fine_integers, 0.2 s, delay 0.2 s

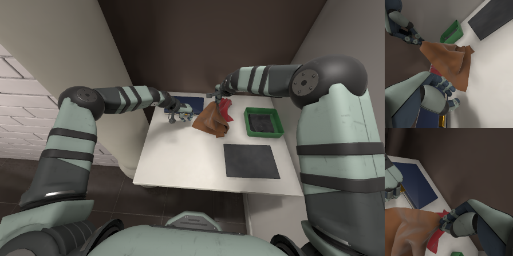R 652 -75 171, -1 0 -100, 99 17 -1, 0, tips 12 33 105, 20 40 105, 5 41 106, -8 36 47. L 607 75 70, 1 -1 -100, -52 85 -1, 14, tips 13 -26 103, 19 -53 105, 5 -52 105, -8 -34 55. Base. Head 5 54. Camera 129 6 670, 58 5 -82, 8 -100 0
65177,-7475,17119,-20197,-23980,50,0,1183,3301,10479,1973,4005,10490,540,4121,10552,-838,3604,4673,60678,7462,6991,-8537,30184,-133,1391,1294,-2606,10349,1935,-5296,10506,546,-5218,10472,-849,-3420,5514,0,0,0,804,9488

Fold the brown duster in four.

65178,-7479,16656,-20178,-23996,53,0,1675,6601,8701,1461,2442,9729,354,2594,9555,-836,3607,4665,61354,4672,5406,-7044,30587,-31,1571,1294,-2507,10424,2036,-5359,10492,547,-5330,10463,-850,-3318,5532,-3,19,0,798,9488
